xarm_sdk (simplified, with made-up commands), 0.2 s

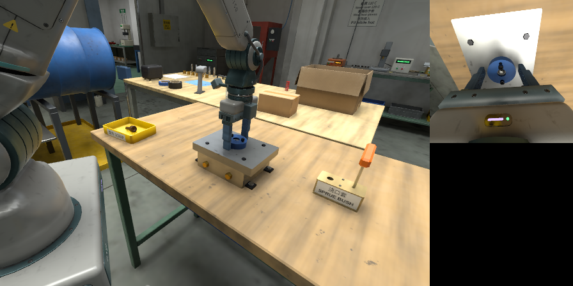R 525 79 85, 0 0 -100, 93 36 0, 75. Base. Camera 215 -352 342, 43 78 -46, 88 -47 4
arm.set_servo_cartesian([524.7, 78.8, 84.7, 180.0, 0.3, 111.2])
arm.set_gripper_position(576)
base.move(0.0, 0.0, 0.0)

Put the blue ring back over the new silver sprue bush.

arm.set_servo_cartesian([524.4, 79.1, 87.6, 179.9, -0.1, 111.2])
base.move(-0.3, 0.0, 0.0)
